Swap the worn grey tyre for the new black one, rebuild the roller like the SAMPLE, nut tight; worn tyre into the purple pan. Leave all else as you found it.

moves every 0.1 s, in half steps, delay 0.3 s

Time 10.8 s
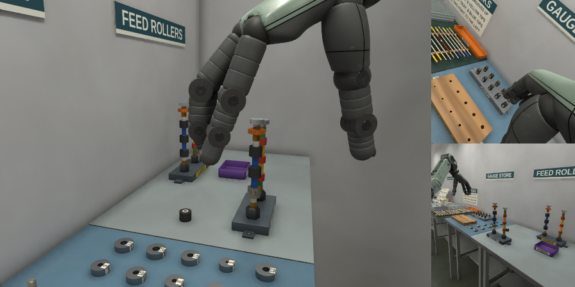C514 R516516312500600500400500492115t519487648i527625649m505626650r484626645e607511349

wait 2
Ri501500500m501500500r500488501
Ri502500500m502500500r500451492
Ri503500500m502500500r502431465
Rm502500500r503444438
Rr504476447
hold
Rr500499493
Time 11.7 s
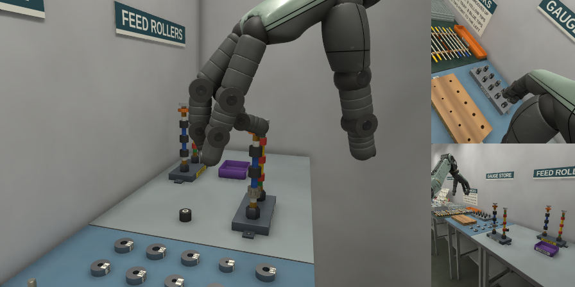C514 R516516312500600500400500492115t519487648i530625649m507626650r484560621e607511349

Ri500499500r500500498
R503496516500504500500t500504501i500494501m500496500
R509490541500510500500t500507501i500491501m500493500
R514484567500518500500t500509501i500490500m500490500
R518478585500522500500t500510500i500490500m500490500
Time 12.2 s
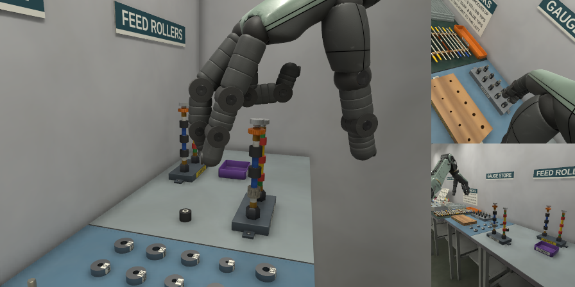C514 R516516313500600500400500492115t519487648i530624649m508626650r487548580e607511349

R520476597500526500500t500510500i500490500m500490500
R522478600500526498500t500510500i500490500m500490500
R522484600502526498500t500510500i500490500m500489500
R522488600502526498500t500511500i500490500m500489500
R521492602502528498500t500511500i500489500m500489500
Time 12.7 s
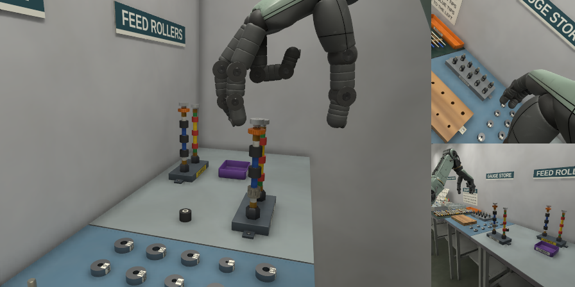C514 R520511334499600499401499512087t520503649i530606650m508610650r487549580e609514355

R521498602502528498500t500510500i500495500m500490500
R521506602502526500500t500509500i500495500m500495500
R521510602500526500500t500502500i500496500m500495500
R521510602500526498500t500503500
R521510602502526498500t500504499i500497499m500497499
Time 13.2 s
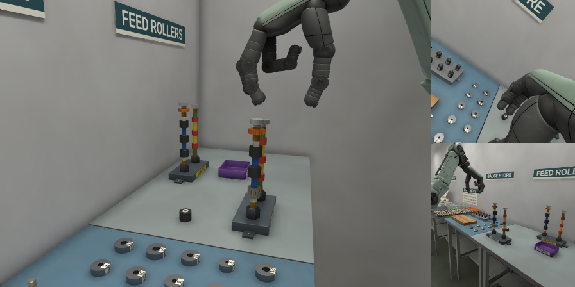C514 R526509362500600500407500537055t520519649i530592650m508593650r487549580e610516365

R522512600502526500500t501516497i500492498m500493498r500500497
R522512600502526500500t499500500i501500500m501500500r500499500
R518510589502524498500t499496501i500503501m500502501r500500501
R513508571502520498500
R509506545502512500500i500502500
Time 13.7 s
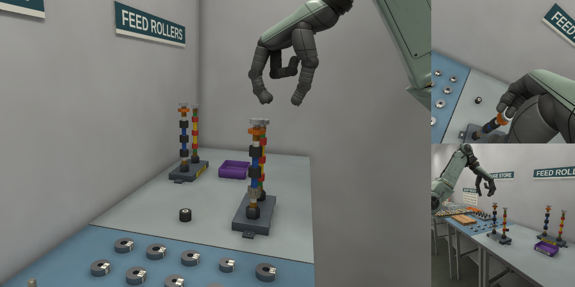C514 R531512391500600499419500558035t520531647i530584649m508586649r487549578e615519375

hold
hold
R500500498
R500500500
B505500500
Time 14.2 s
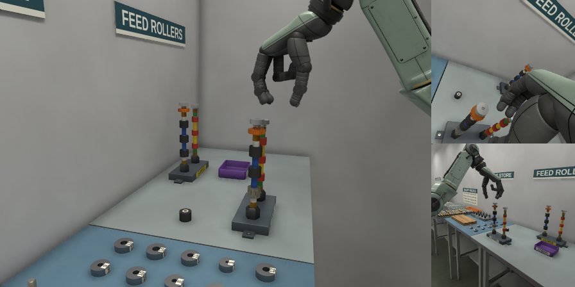C514 R534514404500600500427500568046t519524649i531589650m508589650r487549580e616520380

B516500500
B527500500
B530500500
B524500500
hold
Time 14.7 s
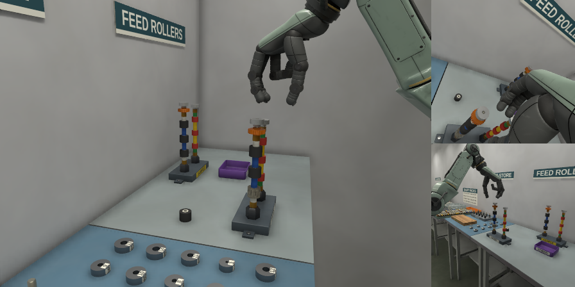C514 R531513404499600500427499568046t519524649i531589650m508589650r487549580e614520380

hold
hold
hold
hold
hold
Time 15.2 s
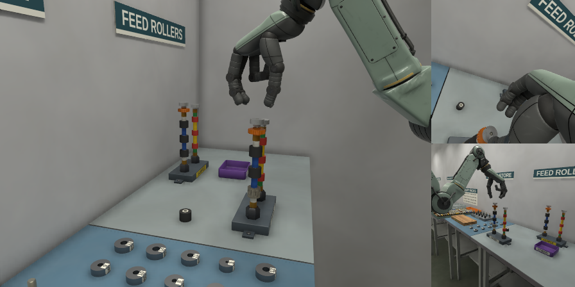C514 R522513403500600500426500568046t519524649i531589650m508589650r487549580e604520379

hold
hold
R504504500500506500500t500503500i500499500m500498500
R500514500500514500500t500506500i500496500m500495500
R500522500500520500500i500496500
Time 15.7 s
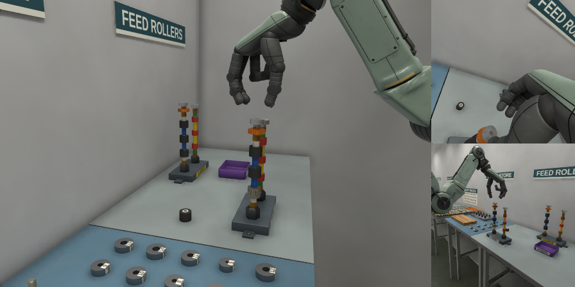C514 R521514403500600500426500568046t519524649i531589650m508589650r487549580e604520379

R502524500500526500500t500505500i500496500m500495500
R504528500500526500500t500504500i500496500m500495500
R504530500500522500500t500504500i500496500m500495500
R502530500500516500500t500504500i500496500m500495500
R500528500500508500500t500504500i500496500m500495500
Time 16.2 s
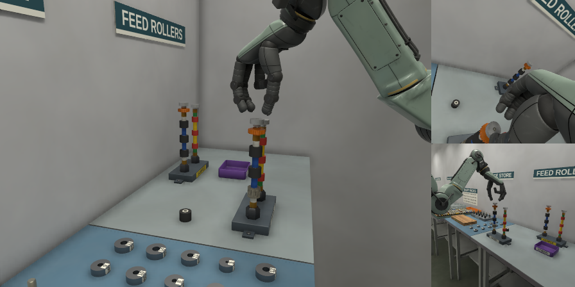C514 R522519403500600500441500581032t519531649i531583650m508582650r487549580e606521377

R500518500t500499500i500496500m500495500
R500506502i500496500m500495500
Ri500496500m501500500
Ri500496500m500501500
Rt500501500i500495500
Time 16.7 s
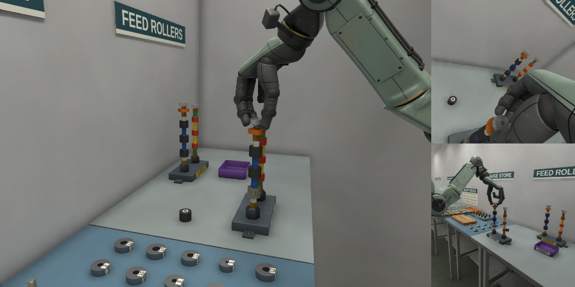C514 R522525403500600500448500585024t519532649i531577650m508574650r487549580e608522376

R500500500500502500500t500502500i499500500m500499500
Rt501512497i499497498m500495498r500500498
Rt502518495i499493497m500492496r500500496
R500500500500498500500t502522494i499490497m499491496
R502498500500494500500t502522493i499490497m499490496r500500496
R502498500500488500500i498490497r500500497
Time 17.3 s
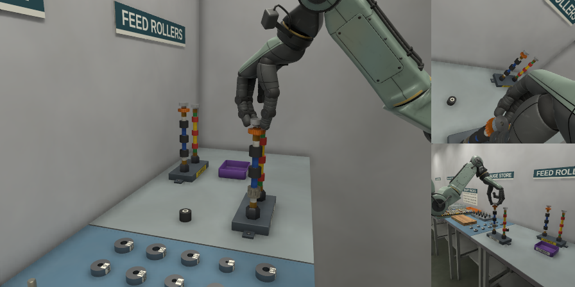C514 R522525403500600500448500586022t519533649i530574650m508574650r487549579e608522376

R502498500500474500500i498489497r500500497
R502498500500462500500t501521494r500500497
R502498500500454500500t500524493i498486496m500490496r500501497
R500500500500448500500t498527491i498484494m500489495r500501497
R500500500500446502500t496529489i497482493m500488495r500501497
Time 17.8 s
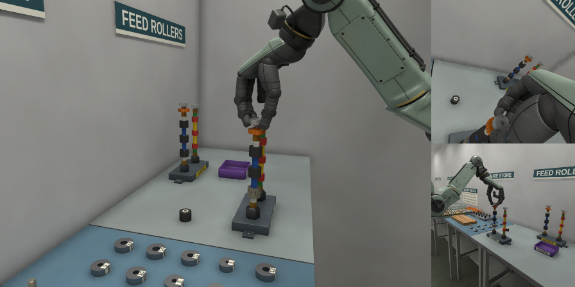C514 R523525403500600500439500579019t521535648i531574650m508572649r487549573e610523377

R498498498498446502500t495529489m500489495
R498498498498446500500m500491496r499501498
R496498496500444500500i497481493r499502499
R496498496500444500500
R498498496498444500500t495528489m500492496
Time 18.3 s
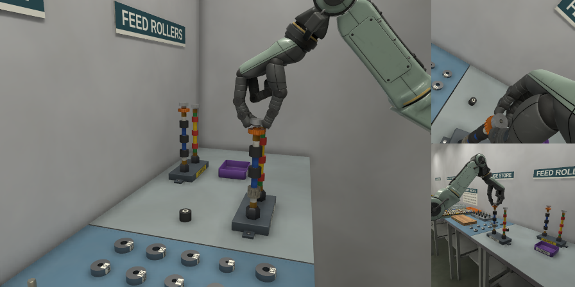C514 R523525404500600500409500542017t524536648i531576650m507569648r487550569e615525381

R498498496498442500500
R500498498500446500500
R500498500500466500500
hold
Rt503525492i498484495
